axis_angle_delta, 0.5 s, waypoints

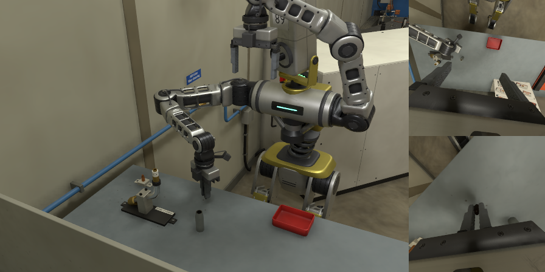R 376 -177 51, 0 0 -100, 34 94 0, 11. L 341 -15 517, 0 0 -100, 0 100 0, 110. Base. Camera 1211 432 821, -72 -52 -46, -57 82 -4

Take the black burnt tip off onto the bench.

right position: 0.0 -0.1 -1.1; gripper: 0.0
left position: 0.0 0.0 0.0
